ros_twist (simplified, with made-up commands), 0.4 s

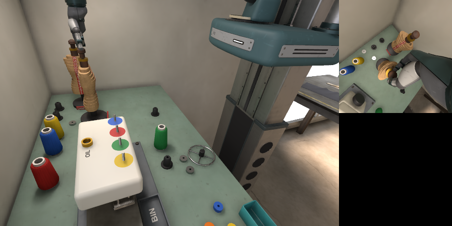R 584 -203 309, -11 59 -80, 15 -78 -60, 11, tips 15 28 124, 15 65 126, 7 45 63. Base. Camera 465 510 478, -27 -79 -54, -96 28 7

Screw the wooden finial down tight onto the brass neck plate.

twist: {linear: {x: -0.008, y: 0.002, z: -0.001}, angular: {x: -0.01, y: 0.00, z: -2.08}}
gripper: {position: 0.000}
thumb: {thumb_x: 0.000, thumb_y: 0.000, thumb_z: 0.000}
index: {index_x: 0.000, index_y: 0.000, index_z: 0.000}
middle: {middle_x: 0.000, middle_y: 0.000, middle_z: 0.000}
cmd_vel: {linear: {x: 0.000, y: 0.000}, angular: {z: 0.000}}
